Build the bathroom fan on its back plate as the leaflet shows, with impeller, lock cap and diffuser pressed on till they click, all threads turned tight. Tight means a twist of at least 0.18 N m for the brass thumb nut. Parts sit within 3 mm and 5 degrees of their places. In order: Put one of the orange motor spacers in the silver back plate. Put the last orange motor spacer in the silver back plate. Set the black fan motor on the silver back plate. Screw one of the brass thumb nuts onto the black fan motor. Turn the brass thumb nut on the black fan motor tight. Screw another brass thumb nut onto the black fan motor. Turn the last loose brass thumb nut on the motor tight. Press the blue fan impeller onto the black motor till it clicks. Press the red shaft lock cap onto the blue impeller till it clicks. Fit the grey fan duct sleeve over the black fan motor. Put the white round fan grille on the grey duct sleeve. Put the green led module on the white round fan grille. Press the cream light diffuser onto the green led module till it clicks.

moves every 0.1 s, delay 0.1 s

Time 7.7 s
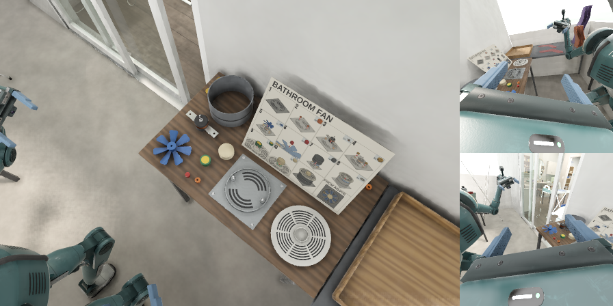C568 R437681244466507594589469534110e442750184 L354682347582508443444537425110e287745354

hold
R500498500 L500498500
R500492500e500492500 L500492500e500492500
R500484500e500484500 L500484500e500483500
R500477500e501477499 L500477500e500477501
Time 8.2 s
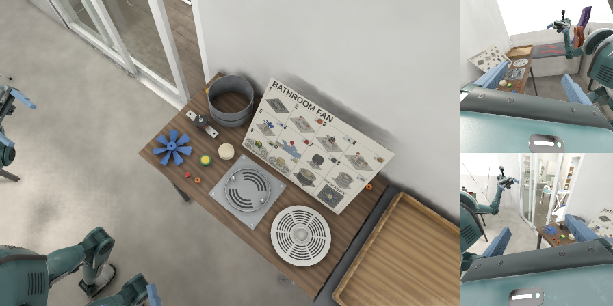C568 R437677244466507594589469534110e442746184 L354678347582508443444537425110e287741354

R500474500e502475498 L500474500e501475502
R500476500e501476499 L500476500e501477501
R500479500e500479500 L500479500e500479500
R500480500e500480501 L500480500e499480500
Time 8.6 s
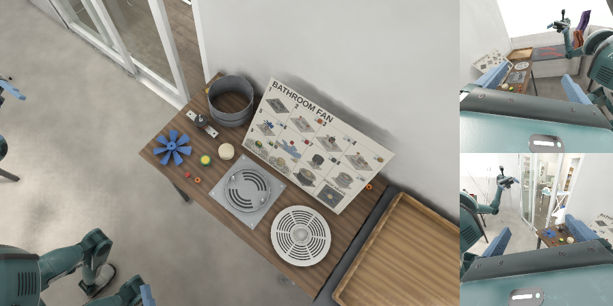C568 R437666244466507594589469534110e442736183 L354668347582508443444537425110e287731355

R500480500e500480501 L500480500e500480500
R500480500e500480500 L500481500e500481499
R500484500e498484501 L500484500e499483498
R500491500e496491502 L500491500e499490497
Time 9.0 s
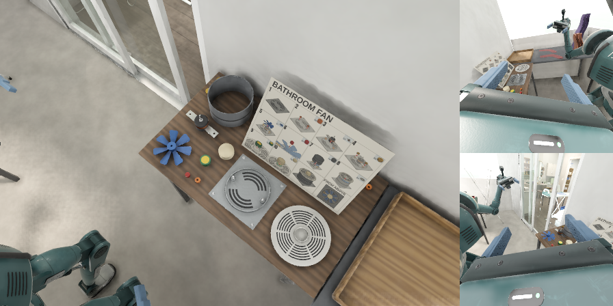C568 R437658244466507594589469534110e442727183 L354660347582508443444537425110e287722355

hold
hold
hold
hold
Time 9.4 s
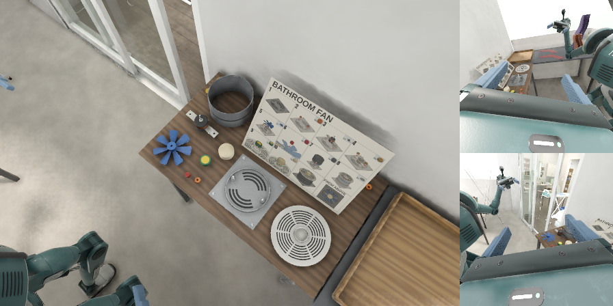C568 R437658244466507594589469534110e441727184 L354659347582508443444537425110e287722354

hold
B501499500
B504496502
B509492504
B513488505
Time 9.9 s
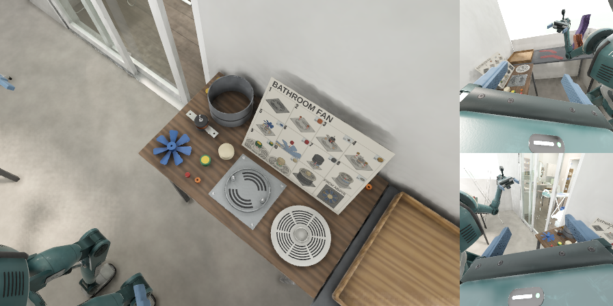C568 R439657245466507594588469535110e444727185 L356659347582508444445537425110e288722354

B517485506
B521482508
B525478510
B528475511
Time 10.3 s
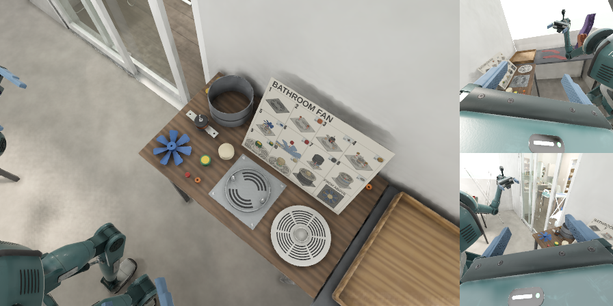C568 R451657248463507593588469537110e457727188 L365659349583508446447537424110e297722354

B531472512
B534470513
B536468514
B538466515
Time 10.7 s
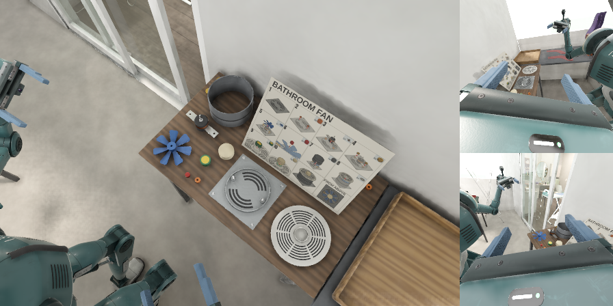C568 R470657254460507591586469540110e478727194 L380659351586508449450537422110e312722354

B540464516
B542463516
B543463516
B543462517
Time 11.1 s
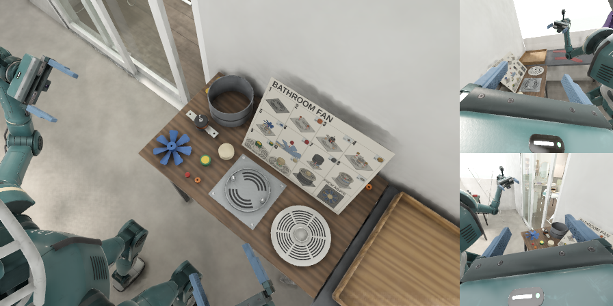C568 R493657263455507589584469544110e504727203 L399659355588508453454537419110e331722355

B543462517
B543463516
B542464516
B540464516
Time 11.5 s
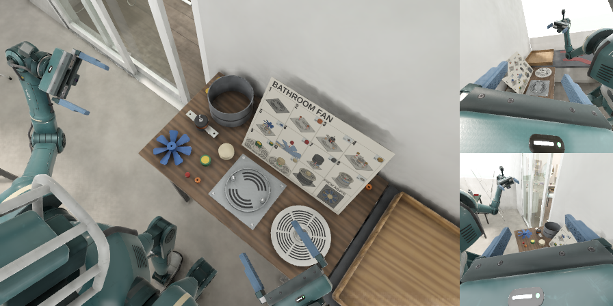C568 R517657273451507587582469549110e531727214 L418659361590508458458537417110e349722356

B538466515
B536468514
B534470513
B531473512
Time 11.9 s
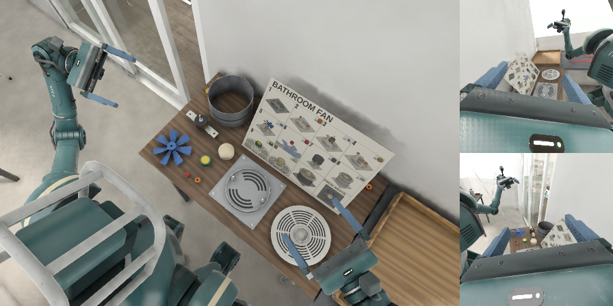C568 R536657282447507585580469552110e553727224 L434659366592508461461537415110e366722359

B528475511
B524478509
B520482508
B516486506
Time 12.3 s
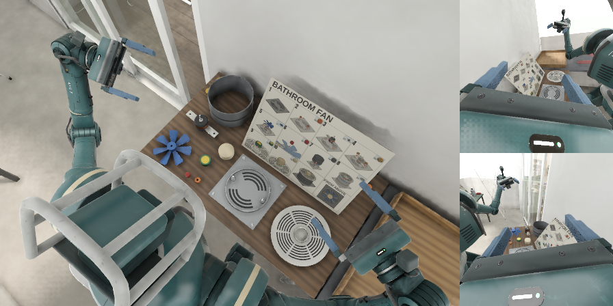C568 R550658289445507583578469554110e568727232 L445659370593508464464537414110e377722360

B512489505
B508492503
B504496502
hold
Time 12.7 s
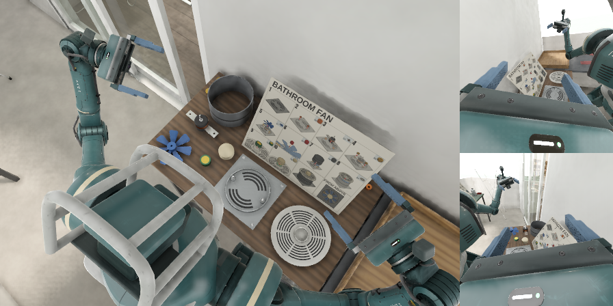C568 R554658292444507582577469555110e573727235 L448659371593508465465537414110e381722361

hold
hold
hold
hold
R505507501498501499460 L503506505499498502500
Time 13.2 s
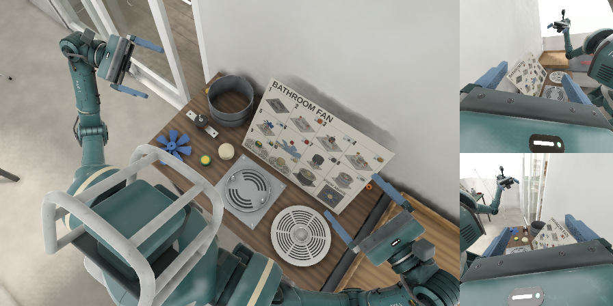C568 R554657292444507583577469555110e573727235 L448659371593508465465537414110e380722361

R512515501495501499460 L506514510499496505461
R520526502491502498460 L510522516498493509500
R527535503487503497460 L512528520497490511500
R530540503485504497460 L512530521496489512500
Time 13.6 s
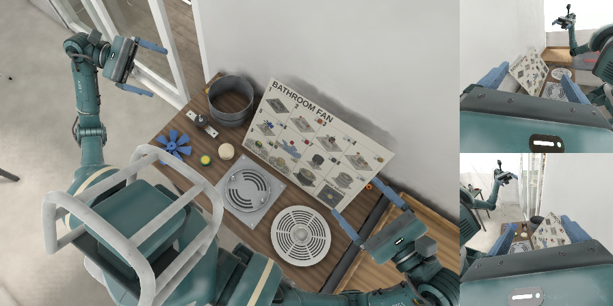C568 R560666293446516583578472556086e572728231 L451666377595516472468531410097e377722359

R531541503484504496460e498493474 L512529521496489513500
R531540503483505496462e500488472 L511528520496489513500
R530539502483505496500e501484473 L510527519497489513500
R529538501483505496500e501482474 L510527520497489513500
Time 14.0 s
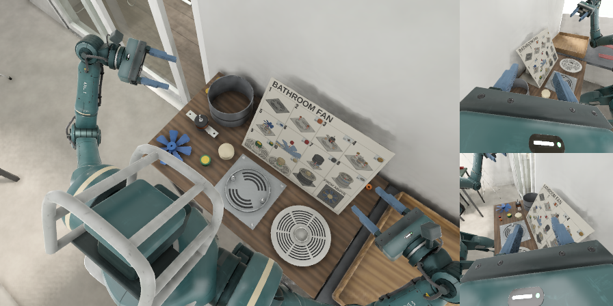C568 R574683295453539579580480557050e572724221 L455679386594532486479520404071e373720358

R529538501483505496500 L510526519496489513500
R529537501483505496500 L509526519496489513500
R529537501483505496500 L508526518497489512500
R529537501483505496500 L505527512497489512500
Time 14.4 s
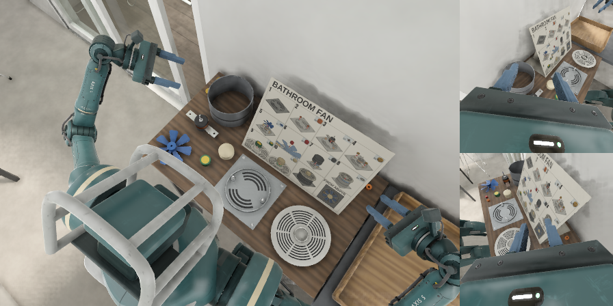C568 R586699297462561570583489555034e574716215 L459691394587549498492510401071e372716360

R529537502483504496500 L502530506496489513500
R529539503483504495500 L499532503496489513500e496499498
R529541504483505495500 L498533502497489513500e497500498
R528542507484505496500 L498534502497489513500
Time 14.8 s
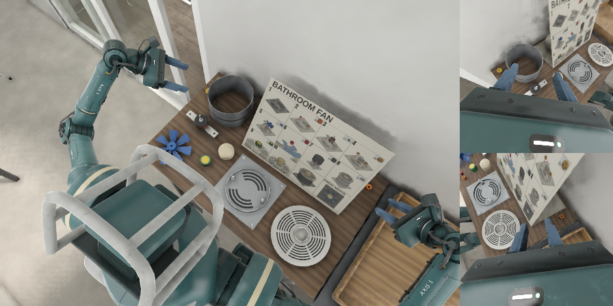C568 R599717299471579554585496552034e577707215 L459704397576565508507504400071e370716359

R527543511485504496500 L497534501496489513500
R523543518490503497500 L497535501496489513500
R519542524495501498500 L497536501497489513500
R514541528498500499500 L497537501497489512500
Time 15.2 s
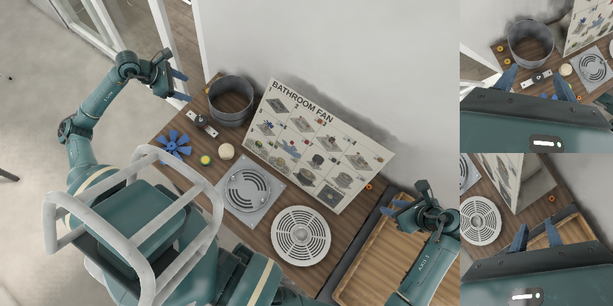C568 R610735305477589540588501548034e580711228 L458719397560579514523501403071e370716358

R511539530 L497536501496490512500
R505531529 L498530500497493509500
R500522526 L499521500499496505500
R497515522 L499511500500498502500
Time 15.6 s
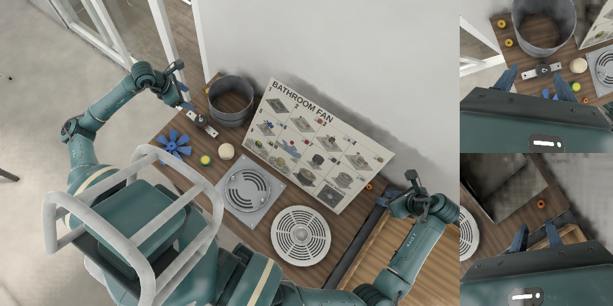C568 R613750317478590539588501548034e579716240 L457733397545587517535500406071e371718358

R495512518
R495509515
R496507513
R498504508500500499500
